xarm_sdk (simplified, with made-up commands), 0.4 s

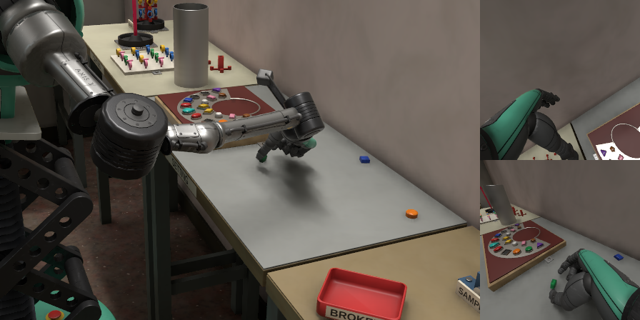R 500 -224 31, -31 55 -78, 86 52 2, 22, tips 15 21 124, 15 73 125, 7 44 74, -10 40 66, -22 39 60. L 587 119 370, 0 0 -100, -100 0 0, 96, tips 15 12 123, 21 -106 124, 4 -106 125, -12 -107 122, -28 -104 102. Base. Camera -35 -1288 563, 37 83 -42, 92 -39 3
right.set_servo_cartesian([499.9, -224.1, 30.9, 178.4, -39.0, 122.2])
right.set_gripper_position(197)
right.move_thumb(15.0, 20.9, 124.4)
right.move_index(15.2, 72.5, 125.3)
right.move_middle(6.7, 43.7, 74.1)
right.move_ring(-10.1, 40.0, 65.8)
right.move_little(-21.7, 39.1, 59.5)
left.set_servo_cartesian([587.3, 118.7, 370.0, 179.9, 0.0, -90.0])
left.set_gripper_position(850)
left.move_thumb(15.1, 12.0, 123.1)
left.move_index(21.1, -105.7, 124.2)
left.move_middle(4.0, -106.2, 125.3)
left.move_ring(-12.5, -106.9, 121.5)
left.move_little(-28.1, -104.4, 102.2)
base.move(0.0, 0.0, 0.0)

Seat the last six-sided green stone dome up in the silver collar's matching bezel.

right.set_servo_cartesian([497.4, -220.0, 24.5, 178.4, -39.0, 121.4])
right.set_gripper_position(194)
right.move_thumb(15.2, 20.8, 124.4)
right.move_index(15.1, 72.6, 125.3)
right.move_middle(6.7, 43.7, 74.2)
right.move_ring(-10.2, 40.0, 65.9)
right.move_little(-21.5, 39.1, 59.6)
left.set_servo_cartesian([587.2, 118.7, 370.5, 180.0, 0.0, -90.0])
